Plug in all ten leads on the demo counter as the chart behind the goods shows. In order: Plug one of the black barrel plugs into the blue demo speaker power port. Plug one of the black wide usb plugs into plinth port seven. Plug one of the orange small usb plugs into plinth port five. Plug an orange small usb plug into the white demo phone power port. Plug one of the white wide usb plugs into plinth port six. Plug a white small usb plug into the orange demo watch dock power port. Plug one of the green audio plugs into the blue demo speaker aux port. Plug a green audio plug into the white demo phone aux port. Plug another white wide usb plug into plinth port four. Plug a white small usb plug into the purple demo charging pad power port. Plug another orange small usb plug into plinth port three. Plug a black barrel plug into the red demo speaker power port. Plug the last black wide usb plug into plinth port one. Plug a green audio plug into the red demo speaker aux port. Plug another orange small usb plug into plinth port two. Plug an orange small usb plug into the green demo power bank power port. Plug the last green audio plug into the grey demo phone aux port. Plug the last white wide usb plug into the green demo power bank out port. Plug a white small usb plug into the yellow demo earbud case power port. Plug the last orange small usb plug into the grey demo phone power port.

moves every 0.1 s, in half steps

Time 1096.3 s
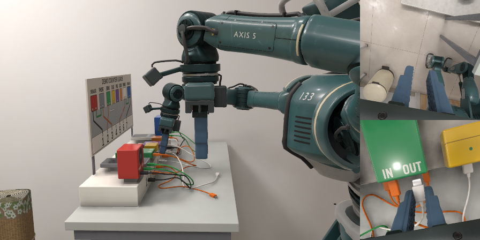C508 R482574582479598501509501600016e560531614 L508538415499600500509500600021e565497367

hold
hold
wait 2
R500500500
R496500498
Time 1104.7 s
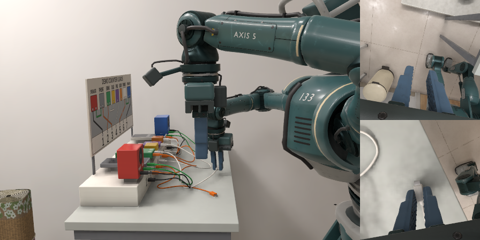C508 R531589580505598518595500470012e581534622 L508538415499600500509500600021e565498367

R466458529501446498500
R463466530501440498500e505486503
R460470531502438501500e508488502
R457474529502438501500e505492503
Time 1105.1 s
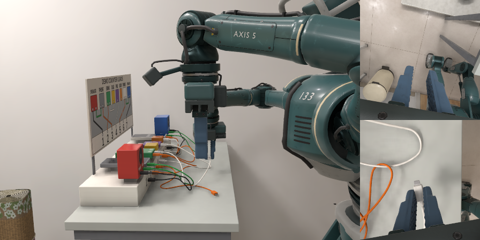C508 R523581587497598520599500513012e582531623 L508538415499600500509500600021e565497367

R452476526500438500500e500496500
R451478523500438500500e496496498
R447480521500438500500e492494498
R445482522500438500500
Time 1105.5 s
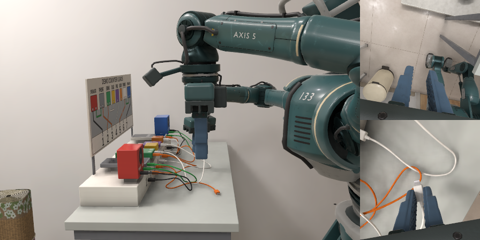C508 R512576592489598516583500556012e581530623 L508538415499600500509500600021e565497367

R441484520502438501500
R441486520502436501500
R438490518500436500500
R436494518499440502500
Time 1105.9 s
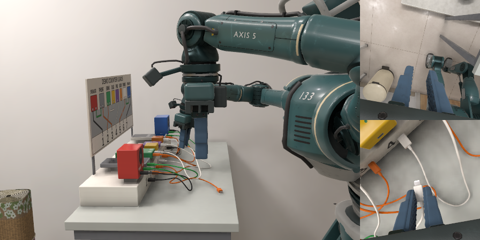C508 R499573597483598509547500588012e576530621 L508538415499600500509500600021e565497367

R437500516501444503500
R442504514502452501500
R457506508502466501500
R472506505500480500500
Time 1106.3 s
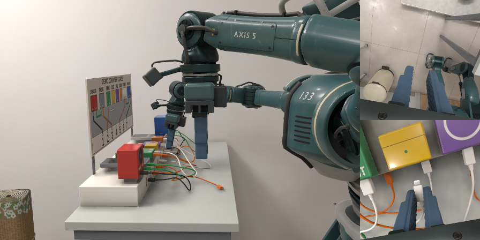C508 R486574600480598503514500599012e569530618 L508538415499600500509500600021e565497367

R487502502500490500500
R496500500
hold
hold
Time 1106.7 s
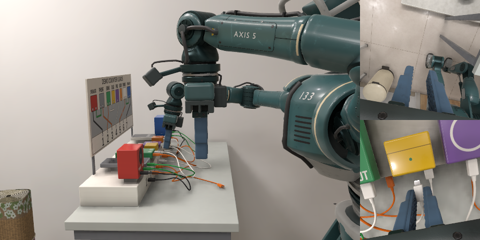C508 R485574600480598502509500600012e568530618 L508538415499600500509500600021e565497367

hold
hold
hold
hold
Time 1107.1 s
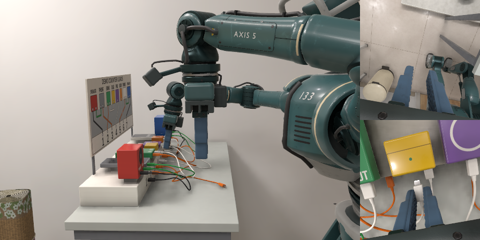C508 R485574600480598502509500600012e568530618 L508538415499600500509500600021e565497367

hold
hold
R497500501
R493500501
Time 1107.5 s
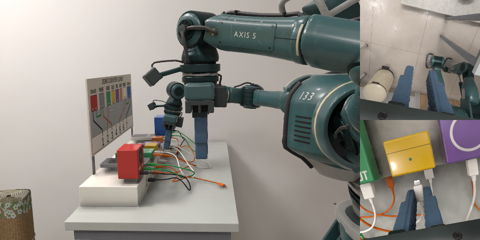C508 R485574600480598502510500600012e568530618 L508538415499600500509500600021e565497367

R490500501
R490500501499502502500
R489500499e495492497 Le499500502
R488500500
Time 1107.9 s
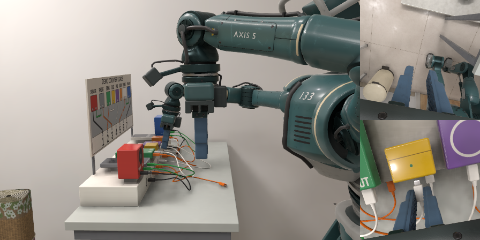C508 R482574601479598501510501599012e566530617 L508538415499600500509500600021e565497367

R488500500
R488498500
R487498502
R485498503
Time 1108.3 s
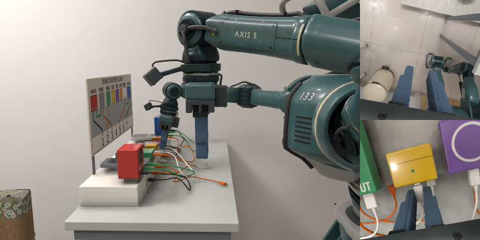C508 R481574601480598501510501599012e564529616 L508538415499600500509500600021e565497367

R483498502
R478500502
R478500502
R497502501500500500500
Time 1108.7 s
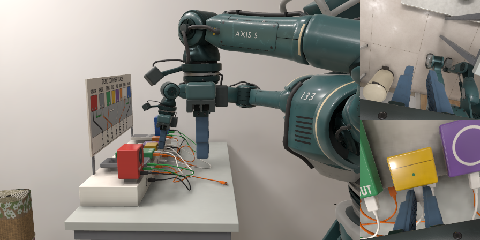C508 R480574601482598501510501599012e562529615 L509537415499600500509500600021e565497367

R497500501500500504500
hold
R497500501501500503500
hold
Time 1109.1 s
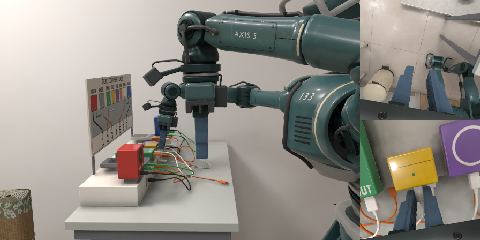C508 R480574601480598501510501599012e563530616 L508538415499600500509500600021e565497367

hold
R498498499501500503500
R500498500
hold
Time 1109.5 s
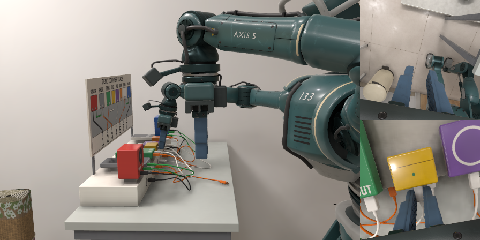C508 R480574601480598502510500599012e564530616 L508538415499600500509500600021e565497367

hold
R500498500499500502515
R500498500499500502511
R503500499
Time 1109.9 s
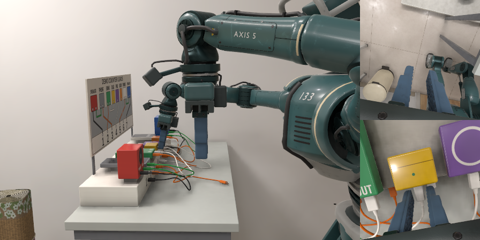C508 R480574601479598501510501599023e564530616 L508538415499600500509500600021e565497367

hold
R502496501
R503488499
R505470498501498498500
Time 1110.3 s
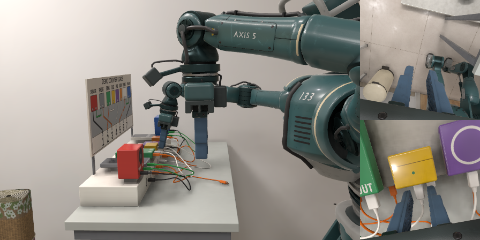C508 R480573601479598501510501599023e564529616 L508538415499600500509500600021e565497367

R507450499501496498500
R515440492501484498500
R530438478499464497500
R541452466500446496500
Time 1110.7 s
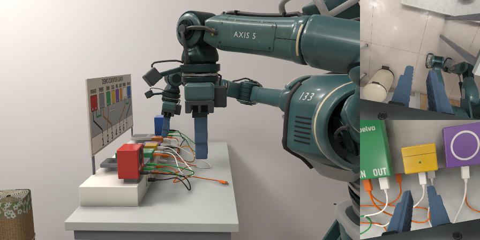C508 R484561598480598499496501600023e565526617 L508538415499600500509500600021e565497367

R548474458501434494500
R552492455501428494500e522496510
R553498453503428495500
R551500453503428495500
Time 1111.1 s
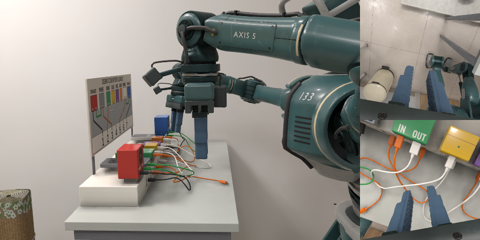C508 R495557589486599492446499584023e570525618 L508538415499600500509500600021e565497367

R551502453503428495500
R552502455503428495500
R552500455504428497500
R552500455504428497500
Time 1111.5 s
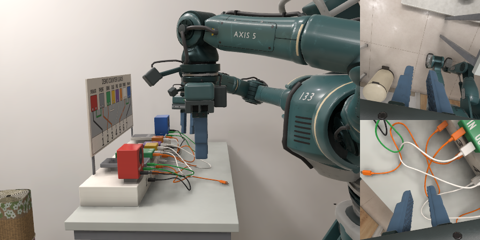C508 R507557578494599489410499543023e571526619 L508538415499600500509500600021e565497367

R550500454504430497500e504496502
R550502454505428498500e500494500
R551500457504428500500e500498500
R551500457504428500500e495498497
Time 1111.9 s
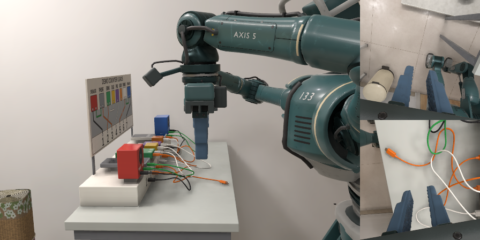C508 R518558568500600492401499490023e572526619 L508538415499600500509500600021e565497367

R549500456504430500500e489494494
R545500459504434500500
R541500463502440501500
R531500472502454501500
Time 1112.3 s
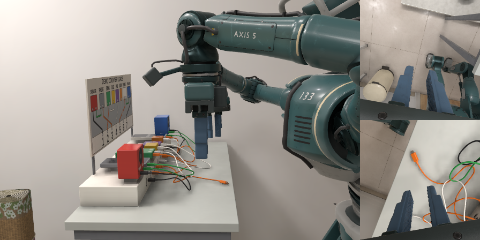C508 R528558559502600496418500443023e570525618 L508538415499600500509500600021e565497367

R521500482502470501500
R510500490500482500500
hold
R500500500
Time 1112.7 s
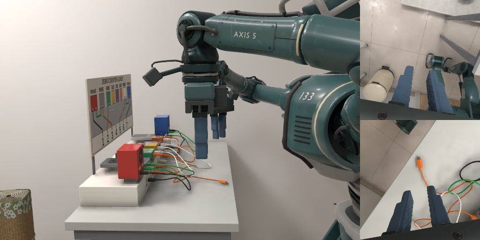C508 R530558556502600497428500430023e568525618 L508538415499600500509500600021e565497367

hold
hold
R501518498498500499500
R505538496496500495500
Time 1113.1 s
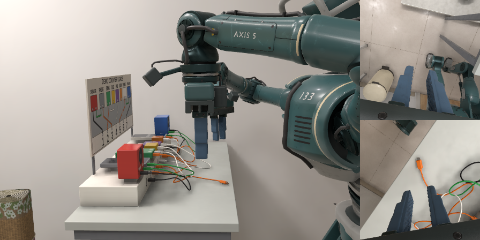C508 R531560556503600496428499430023e569525618 L508538415499600500509500600021e565497367

R507560492492500493500
R507574492490500493500
R507580492491500491500
R507582490491500491500
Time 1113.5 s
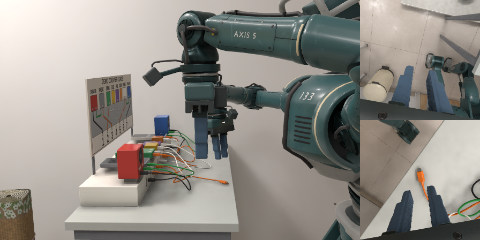C508 R532576554509599490428500430023e571531619 L508538415499600500509500600021e565497367

R506578489492500493500
R506572494494500494500e504518500
R504560497496500495500e503514499
R501548498e504512502
